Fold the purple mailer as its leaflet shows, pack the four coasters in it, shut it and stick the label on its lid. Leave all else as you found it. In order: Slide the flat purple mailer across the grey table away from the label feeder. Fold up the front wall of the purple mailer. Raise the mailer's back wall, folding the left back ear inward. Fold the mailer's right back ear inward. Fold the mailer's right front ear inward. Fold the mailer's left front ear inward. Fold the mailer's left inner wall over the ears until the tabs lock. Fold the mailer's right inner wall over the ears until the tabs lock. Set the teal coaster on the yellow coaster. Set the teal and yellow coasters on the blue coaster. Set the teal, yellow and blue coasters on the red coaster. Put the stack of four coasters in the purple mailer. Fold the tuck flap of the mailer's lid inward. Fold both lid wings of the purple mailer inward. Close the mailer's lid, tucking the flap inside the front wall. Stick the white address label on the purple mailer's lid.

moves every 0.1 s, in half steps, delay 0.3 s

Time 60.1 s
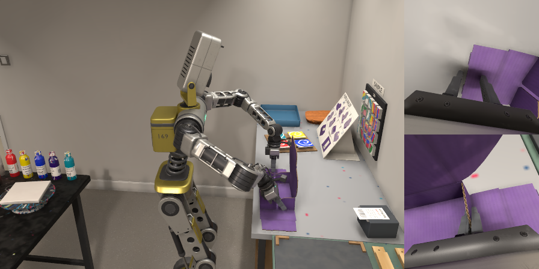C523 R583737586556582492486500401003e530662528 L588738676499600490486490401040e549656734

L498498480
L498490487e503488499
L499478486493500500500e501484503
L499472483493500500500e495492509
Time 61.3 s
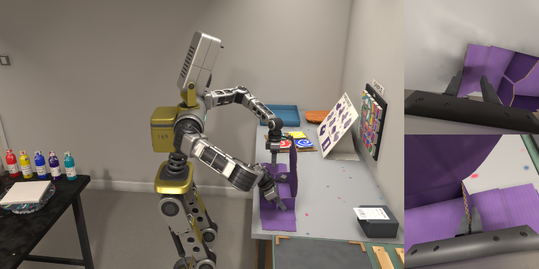C523 R583737586557582492486500401003e530661529 L587726669498599484486484402041e549651734

L500486496487500502500
L506486536492500502474
L511494564
L512514574497500501490
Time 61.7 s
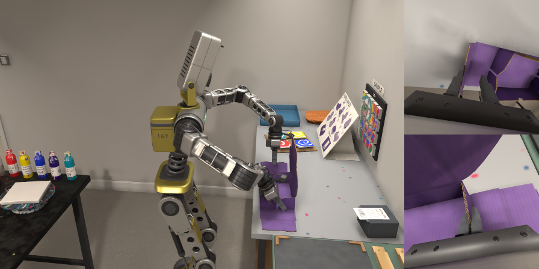C523 R583737586557582492486500401003e530661529 L586721662497597477486477404036e549650735

L513544568
L511566556
L507572527e498518499
L501564498e511518486
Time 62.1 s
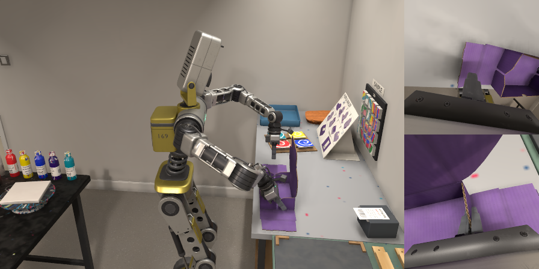C523 R583737586557582492486500401003e530661529 L588722676496596474486473405000e542652743

L499534471
L494504455
L493480449
L493466442
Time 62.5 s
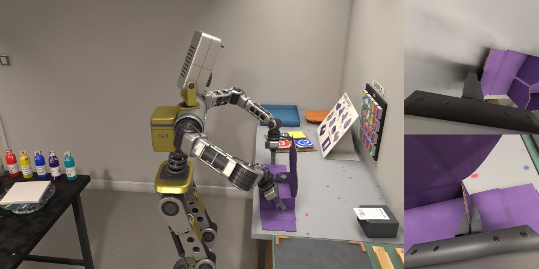C523 R583737586557582492486500401003e530661529 L588736680496596474486474405000e543656741

L489462428
L493452438500500500520
L494452443
L494456448500500500540
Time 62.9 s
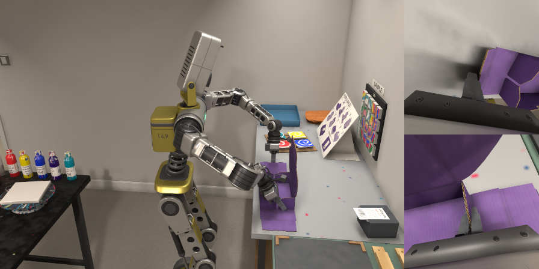C523 R583737586557582492486500401003e530661529 L587731670496596474486474404000e547655737

L495468453492500502524
L494482455484500504522e504500493
L496498456476500505500e497514501
L495506457472500504500e496522502
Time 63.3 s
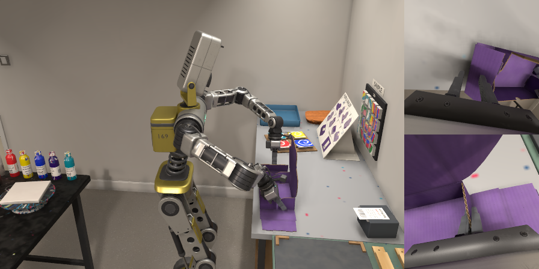C523 R583737586557582492486500401003e530661529 L585721658497596474486473405043e550652732

L495510457470500503500
L496508456472500504494
L496506460482500503500
L497504466492500502491
